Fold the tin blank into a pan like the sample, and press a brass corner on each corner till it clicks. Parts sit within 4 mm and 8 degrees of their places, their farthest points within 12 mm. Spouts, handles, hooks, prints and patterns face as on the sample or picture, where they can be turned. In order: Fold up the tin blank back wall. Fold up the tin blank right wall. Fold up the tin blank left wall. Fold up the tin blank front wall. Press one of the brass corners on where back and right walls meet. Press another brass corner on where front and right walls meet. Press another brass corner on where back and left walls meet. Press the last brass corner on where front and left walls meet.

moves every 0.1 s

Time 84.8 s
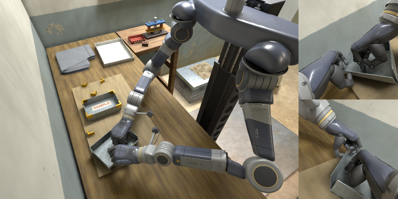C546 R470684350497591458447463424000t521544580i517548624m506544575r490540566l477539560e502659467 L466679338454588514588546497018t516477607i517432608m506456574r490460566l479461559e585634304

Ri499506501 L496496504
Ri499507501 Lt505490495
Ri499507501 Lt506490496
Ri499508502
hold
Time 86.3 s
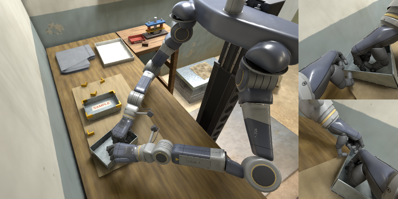C546 R470685350497591458447463424000t521544580i517550625m506544575r490540566l477539560e502660467 L465678339454588514588547497016t517475607i517432608m506456574r490460566l479461559e584634304

Ri498510502
hold
Ri498510502 Lt505492498
hold
Ri498510502 Lt504492498
L499499502
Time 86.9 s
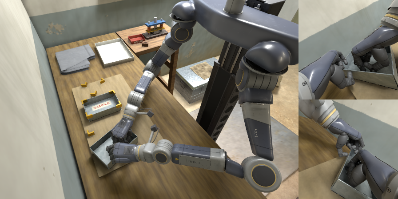C546 R470685350497591458447463424000t521544580i517550625m506544575r490540566l477539560e502660467 L465677339454588515588547497015t518474607i517432608m506456574r490460566l479461559e583634304

Ri498511502 L501497500t504493498
R502519498 L502491499
R502516498 L502486497501499500500
R500511497 L503482495499497498500t499500500e502492495
R499504497 L505480494496495495500t496505501
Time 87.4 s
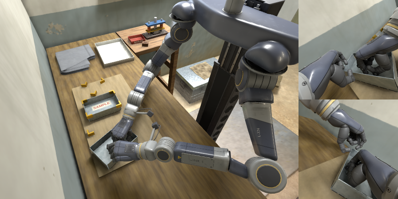C546 R471685350498591459446464424000t521544580i517551625m506544575r490540566l477539560e502659467 L466671338455588514589546498009t521468605i517432608m506456574r490460566l479461559e585631302

R499495499 L508481492494492493500
R498484501i499508501 L511484492493491492500
R498472505i500500499 L510488494494492493500
R496467509i501494498 L507492497495494495500
R489471515i501494498 L504496499
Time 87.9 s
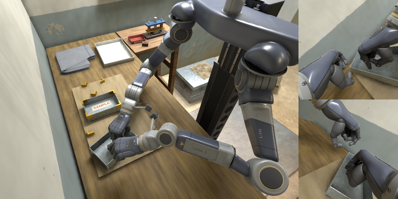C546 R469674351499592460446466423000t521544580i517551625m506544575r490540566l477539560e497657467 L471663333465594498594535507014t518473606i517432608m506456574r490460566l479461559e584630301

R481477520i500497499e484486514 Lt500501500
R474483524i500502501
R471488526i500502501
R477492521
R486496514
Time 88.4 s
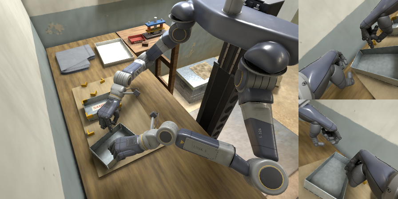C546 R457665362499592460446466423000t521544580i517548625m506544575r490540566l477539560e491650476 L471663333466594498594534507014t518474606i517432608m506456574r490460566l479461559e584630301

R494499507
R498500503
hold
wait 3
L501500501
L502500502
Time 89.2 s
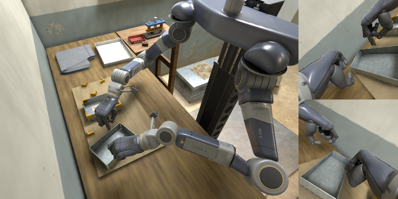C546 R454664365499592460446466423000t521544580i517548625m506544575r490540566l477539560e491650477 L471663333466594498594534507014t518474606i517432608m506456574r490460566l479461559e584630301

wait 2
L501500501
hold
Rt500500501i499501500
Rt499500513i498513503
Rt497486535i497534504
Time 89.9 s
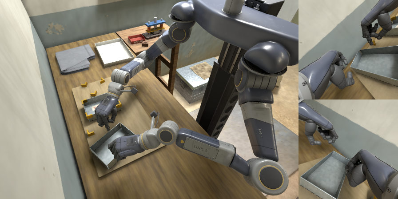C546 R454664365499592460446466423000t520544589i516556627m506544575r490540566l477539560e491650477 L472663334466594498594534507014t518474606i517432608m506456574r490460566l479461559e584630301

Rt495458541i498548500l501500500
Rt495447527i499540496
Rt498462508i501525495
Rt500482498
Rt500493498
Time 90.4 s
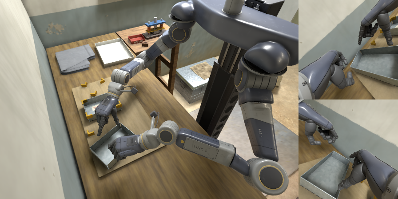C546 R454664365499592460446466423069t516491624i515606624m506544575r490540566l478539560e491650477 L472663334466594498594534507014t518474606i517432608m506456574r490460566l479461559e584630301

hold
R500500503501501500500t499508501i499494502 L503500498
R498500508501504500500t500516501i500488502 L510499492
R496500517500508499500i500488501 L518498484
R494500527501512499500t500511500i500489500 L528496474
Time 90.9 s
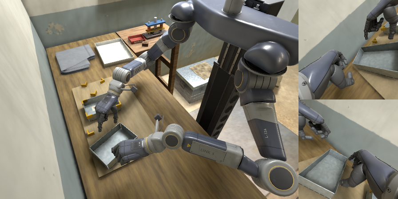C546 R452664370497592461439468427049t515504624i515593626m506544575r490540566l478539560e494652478 L477662328466594498594534507014t518474606i517432608m506456574r490460566l479461559e590628300

R492500534501516499500t500512500i500490500 L536494467e543474492
R491500536501517499500t500514500i500489500 L539495463e546465493
R491500537502517498500t500512500i500489500e522510507 L538495463e543460496
R490500537502518498500t500510500i500489500e521508505 L537495464e538453498
R489500537502518498500t500508500i500488500 L533495469e529450500
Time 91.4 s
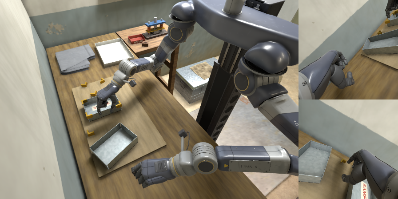C546 R446664390487593466418471451023t515521625i515576626m506544575r490540566l478539560e508658482 L498659308466594497594535507014t518474606i517432608m506456574r490460566l479461559e614609298

R490500538502517498500t500508500i500487500 L525496477e517454500
R490501538502517499500t500501499i500496499m500500499 L516498485e507466500
R489501537502518499500t501507498i501492498m500500498r500500499l501501498 Le502485500
R489500537502518498500t500503500i500497500m501500500r499500500l501500500 L502500499
R490500537502517498500t500503500i500495500m500499500l501500500
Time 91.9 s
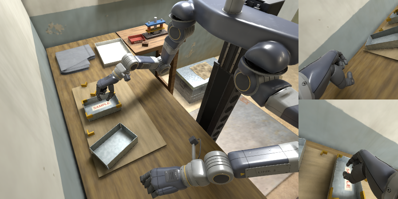C546 R440664411480595475405475480010t516529624i516564625m506544574r490540566l479539559e518662482 L504658303466594498594534507014t518474606i517432608m506456574r490460566l479461559e619595298

R490501537502517498500t500506499i501492498m500500497r500501498l500500498
R490501537502518499500t500499500i499500500m500500501r501500500l500500501e503502500
R490500537502518499500t500503499i500497499m500500501l500500499
R489500537502517498500t499498501i499503501r500500501l500500501
R489500537502517498500i499503501
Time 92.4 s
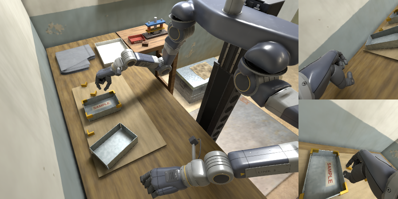C546 R433664432477596485403479512006t515531624i516561625m506543574r490540566l479539559e520663481 L504658303466594498594534507014t518474606i517432608m506456574r490460566l479461559e619594298

R490500537502518499500
R490500537502518499500
R489500537502517498500i500501500e490495507
R489500537502517498500e488493509
R489500537502518499500e488494507
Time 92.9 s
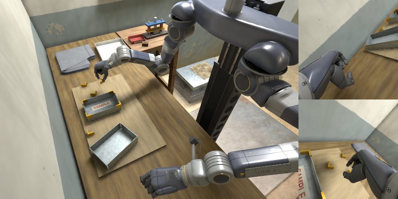C546 R427664453477597496412480543009t515530624i515564625m506543574r490540566l478539559e517661483 L504658303466594498594534507014t518474606i517432608m506456574r490460566l479461559e619594298

R489500536502517499500e488494506
R490501535501516499500e488494506
R492502530501514499500e490495504 L500500501
R494505520501510499500e494497501
R497508511501506499500
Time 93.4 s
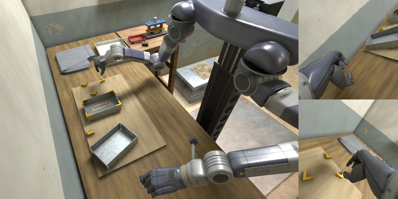C546 R422665468479598504425481563009t515530624i515564625m506543574r490540566l478539559e512659486 L503658303466594498594534507014t518474606i517432608m506456574r490460566l479461559e619595298

R500509505
R501510501
R501510500
R501511501
R500511501
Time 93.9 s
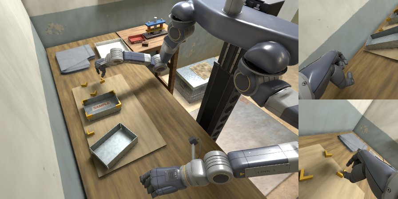C546 R422670469479598505426481565009t515530624i515564625m506543574r490540566l478539559e514660484 L504658303466594498594534507014t518474606i517432608m506456574r490460566l479461559e619595298

R500509500
R501507500
R501504501
R501502501
hold
hold
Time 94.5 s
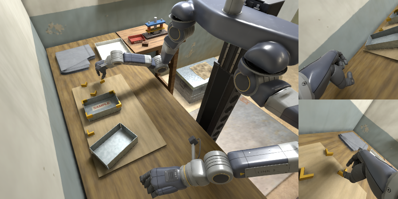C546 R422673469479598505426481564009t515530624i515564625m506543574r490540566l478539559e516661483 L503658303466594498594534507014t518474606i517432608m506456574r490460566l479461559e619595298

R500504500500502501500
R499509499500504501500
R499515497500505500500
R500517498500505500500
R500516499e502501499
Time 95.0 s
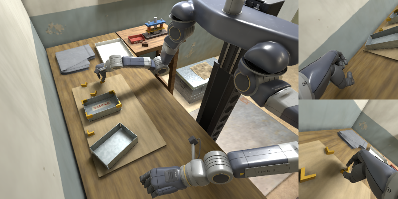C546 R421679468479598506431481570009t515530624i515564625m506543574r490540566l478539559e516662481 L503658303466594498594534507014t518474606i517432608m506456574r490460566l479461559e619595298

R500512500t500504500i500496500
R501507501t500505500i500495500
R501504501t500505500i500495500
Rt500504500i501495500
Rt500504500i501495500
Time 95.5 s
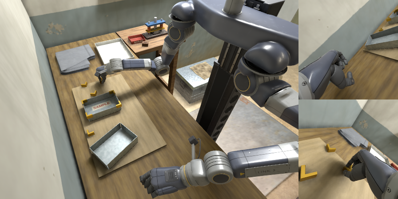C546 R421683468479598506431480570001t515535624i516558626m506543574r490540566l478539559e517662481 L504658303466594498594534507014t518474606i517432608m506456574r490460566l479461559e619595298

Rt500504500i501495500
Rt500503499i500496499
R501500501t501508497i501492496m500500498r500500498l500500499
R501497501t501513495i502487494m500500497r500500497l501500497
R501489500t501514495i502487495m500500497r500500497
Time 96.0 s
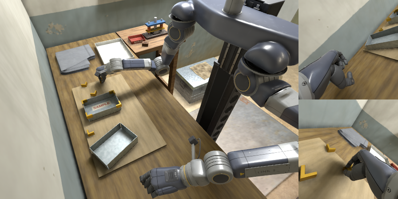C546 R421682468479598506431481570000t515537624i516555625m506543572r490540564l479539558e517662481 L503658303466594498594534507014t518474606i517432608m506456574r490460566l479461559e619595298

R501480500t502514495m500500497r500500497l501501497
R502470498500499500500m500500497r500500497
R503465494500497500500m500500497r500500497l500500498
R508473485500492500500m500500497r500500497l500500498e491494506
R513486476500487500500
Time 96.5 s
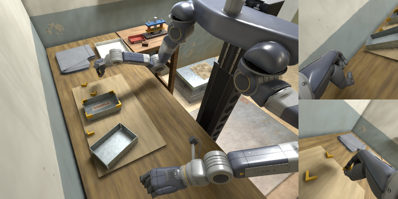C546 R423667464478598505427480565000t515537624i516555625m506544568r490540559l479540554e511659484 L503658303466594498594534507014t518474606i517432608m506456574r490460566l479461559e619595298

R516494470500484500500m500500497r500501498l500501498
R518499466500482499500
R518501466500481499500m500500497r499501498l500501498e514506496
R518501467499481500500e513505497
R518500466499482500500
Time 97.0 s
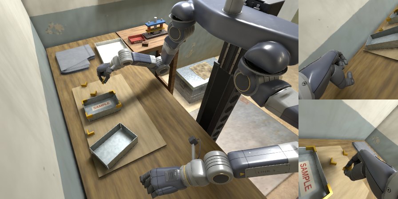C546 R432666446479598498409481537000t515537624i516555625m506544564r490541557l478541551e518662481 L504658303466594498594534507014t518474606i517432608m506456574r490460566l479461559e619595298

R518500466500482500500m500501499r500502499l500501499
R518501466500481500500
R517501466500481500500e507502497
R517501466499482500500e503501500
R517500467499482500500e501500500
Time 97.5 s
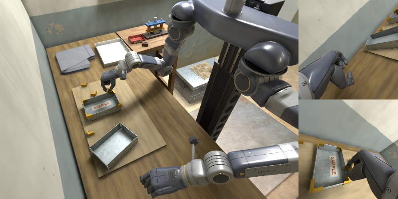C546 R442666426481598491402481503000t515537624i516555625m506545563r490543556l478542550e522664479 L504658303466594498594534507014t518474606i517432608m506456574r490460566l479461559e619595298

R518500466500481500500e498500500
R518500465500481500500e495499501
R517501466499482500500e491498502
R517501466499482500500e488496503
R518501467500482500500
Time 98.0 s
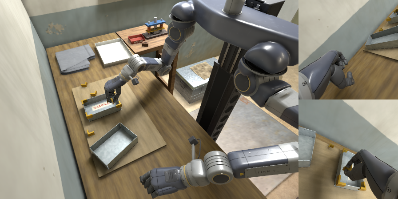C546 R451666408484598485406481472000t515537624i516555625m506545563r490543556l478542550e518663480 L504658303466594498594534507014t518474606i517432608m506456574r490460566l479461559e619595298

R517500467500481500500
R517500466499481499500
R517500466499482500500
R517500466500482500500e476491497
R516501467500483500500e475490496
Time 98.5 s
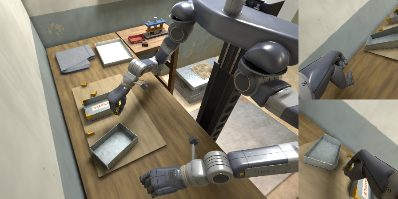C546 R462666387492598481424481438000t515537624i516555625m506545563r490543556l478542550e507659478 L504658303466594498594534507014t518474606i517432608m506456574r490460566l479461559e619595298

R513504473499486500500e482493495
R510507481499489500500
R506507490499494500500
R503507498499498500500
R501505501
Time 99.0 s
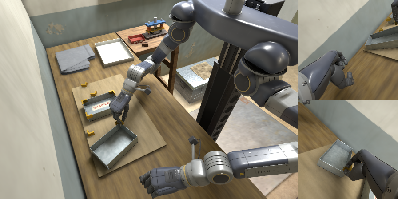C546 R466669377495598479436481426000t515537624i516555625m506545563r490543556l478542550e503658477 L504658303466594498594534507014t518474606i517432608m506456574r490460566l479461559e619595298

hold
hold
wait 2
R501501502501501500500
R501502502501502499500
R501502501501503499500
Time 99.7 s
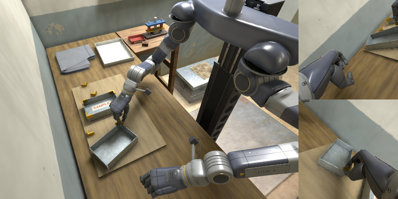C546 R466670377496598479434482427000t515537624i516555625m506545563r490543556l478542550e503658477 L504658303466594498594534507014t518474606i517432608m506456574r490460566l479461559e619595298

R500503501
R500504501500501500500
R501505501500501500500
R501506501
R501506501
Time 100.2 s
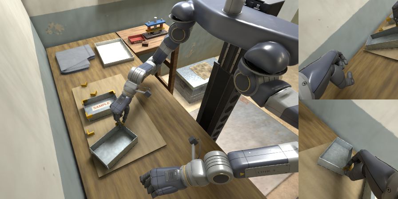C546 R466672378496598480432483428000t515537624i516555625m506545563r490543556l478542550e504659476 L504658303466594498594534507014t518474606i517432608m506456574r490460566l479461559e619595298

R500505501
R500504501
hold
hold
hold
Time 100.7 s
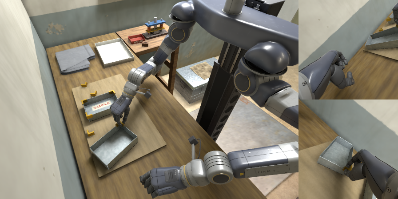C546 R466673378496598480432483428000t515537624i516555625m506545563r490543556l478542550e506659476 L504658303466594498594534507014t518474606i517432608m506456574r490460566l479461559e619595298

R501502500
R501504500t503510497i502490497
R501504501t501503499i501497499
R500503501t500499500i500501500
Rt499498500i499502500
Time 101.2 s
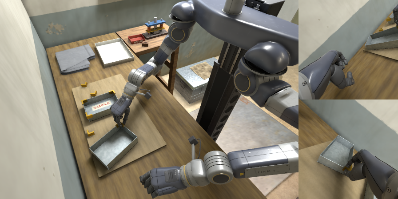C546 R466675378496598480432483428000t515536624i516556626m506545563r490543556l478542550e507660476 L504658303466594498594534507014t518474606i517432608m506456574r490460566l479461559e619595298

R501500501t499497500i499503500
R501496501t500497500
R501492501500501500500t500498500i500503500m500500501
R500489500501504499500m500501504r500499502l500499501
R499489500502508499500m500500505r500498506l501498505
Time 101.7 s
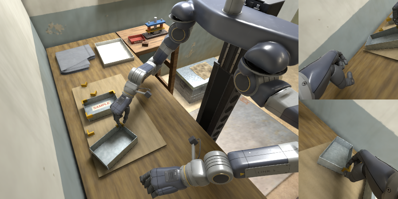C546 R466672378496598481430484430005t515533624i516560626m507545564r490543556l478542551e504659475 L504658303466594498594534507014t518474606i517432608m506456574r490460566l479461559e619595298

R499494500503512498500m500499508r500499505l501497505
R499498499504516498500r500499503l501498505
R498500499504517498500m500500502r500498503l500499504
R498500499504517497500m500500502r500498503l500501503e485493481
R498500499504518497500r500499503l500500502
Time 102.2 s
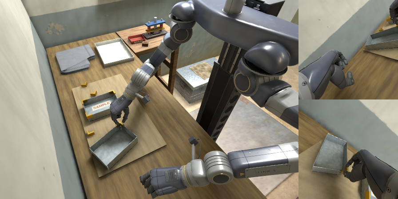C546 R465670377496599489413492452005t515533624i516561626m507544572r490539563l478539558e498657466 L504658303466594498594534507014t518474606i517432608m506456574r490460566l479461559e619595298

R498499499504518498500
R498500499504517498500t500499500m500500501r500501501
R498500499504517498500r500501501
R499500500504516498500r500501501
R499500500503514498500
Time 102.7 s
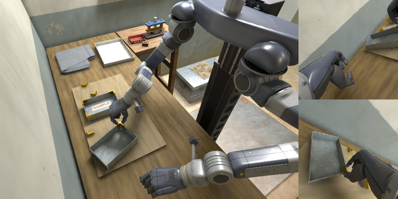C546 R464670376498600498401498483006t515532624i516561626m507544574r490540565l478539559e492653453 L504658303466594498594534507014t518474606i517432608m506456574r490460566l479461559e619595298

R499502500502509498500
R500506501501504499500
R500509502
R501511502e501502504
R501515502i499501500
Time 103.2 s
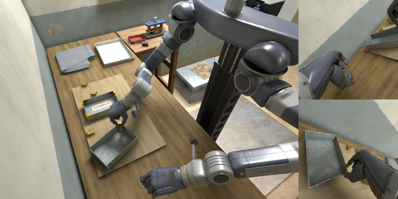C546 R464671376499600499400499492006t515531624i516560625m507544574r490540566l478539559e492653451 L504658303466594498594534507014t518474606i517432608m506456574r490460566l479461559e619595298

R501518502i499502500
R501520502t501501500
Ri499500500
R498502500500500500500t501505499i501494499m500499499r500500499
Rt502511498i502489497m500500497r500500497l501501497
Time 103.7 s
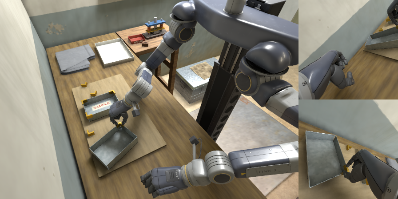C546 R464671376499600498400499492004t515532624i516560625m507544574r490540566l478539559e492653451 L504658303466594498594534507014t518474606i517432608m506456574r490460566l479461559e619595298

Rt502512497i502487496
Rt501510497m500500497r500500497
Rt501507498i501497499m500500497r500500497l500500498
Rt499492502i498510503m499500502r500500502l500500502
R501495502501500500500i498510503m500500502r500499503l500500502
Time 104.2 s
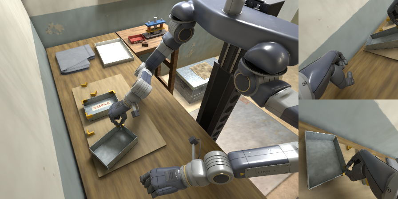C546 R463672376499600498400499492000t516540622i517552623m507544569r490540561l479540556e492653451 L504658303466594498594534507014t518474606i517432608m506456574r490460566l479461559e619595298

R502489503501500499500m500500502
R497485508i499504501m500500502r500500502l500500502
R489484515t500497501i499503500
R480489527500500502500t501497501i500504500m500500502
R473496537500500503500i500503500e503503530
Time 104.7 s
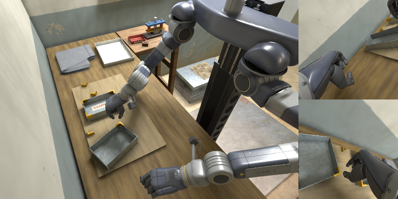C546 R459665383498600499400498492008t515530625i515563625m506544574r490540566l479540559e490652454 L504658302466594498594534507014t518474606i517432608m506456574r490460566l479461559e619595298

R470500542500500503500t500499500e507505535
R469501543l500499500e511506533
R469502543500500502500e514506530
R469501542499500503500e514505528
R469501542499501503500e514504525
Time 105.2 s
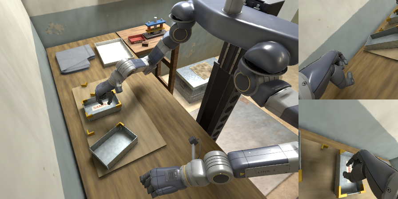C546 R441665406494600498401494492010t515529625i515564626m506544574r490540566l478539559e496655472 L504658303466594498594534507014t518474606i517432608m506456574r490460566l479461559e619595298

R469501543500501503500e513502522
R469501543500500503500e511501520
R469501542500500503500e509500518
R469500542500500503500e507498516
R469500542499500503500e506497516
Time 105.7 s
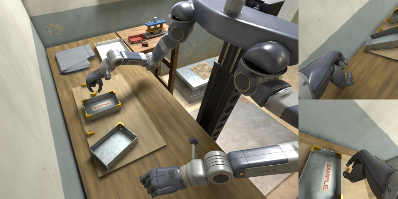C546 R423665429489599498401489492010t515529625i515564626m506544574r490540566l478539559e502655483 L503658303466594498594534507014t518474606i517432608m506456574r490460566l479461559e619595298

R470501543499501503500e504496515
R470501543500501503500e501494514
R469501542500500503500e499493514
R469501541499500504500e497492513
R472505538e498493511
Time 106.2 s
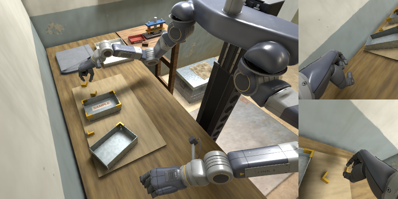C546 R405666452484599497402483493010t515529625i515564626m506544574r490540566l478539559e502651491 L503658303466594498594534507014t518474606i517432608m506456574r490460566l479461559e619595298

R476510535500501503500e498494508
R484515523e501499503
R493519510500500501500
R499514502
hold
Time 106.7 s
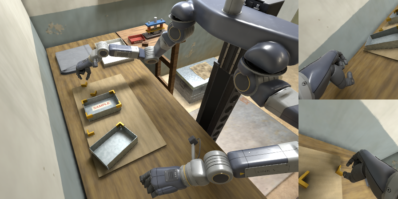C546 R397673462481598497402481493010t515529625i515564626m506544574r490540566l478539559e502651492 L503658303466594498594534507014t518474606i517432608m506456574r490460566l479461559e619595298

hold
R501500500
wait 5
R501504500500501500500
R501509499500502500500
R501514499500502500500
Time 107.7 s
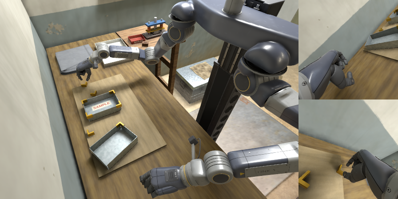C546 R397675462481598497402481495010t515529625i515564626m506544574r490540566l478539559e503652492 L503658303466594498594534507014t518474606i517432608m506456574r490460566l479461559e619595298

R501517500500502500500
R501516501
R501512501t500505500i500495500
R501508501t500506500i500494500
R501504501t500506500i500494500
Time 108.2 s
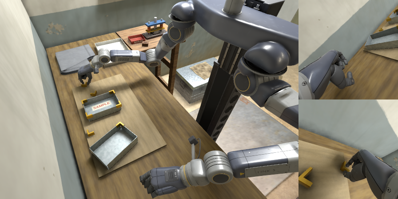C546 R397682462481598498402481496004t515533625i515560626m506544574r490540566l478539559e505654490 L503658303466594498594534507014t518474606i517432608m506456574r490460566l479461559e619595298

R501502500t500506500i501494500
Rt500506500i501494500
Rt500502499i500497499
Rt501506497i501492497m500500499
R501500501t501512495i502487495m500500497r500500497l501501498
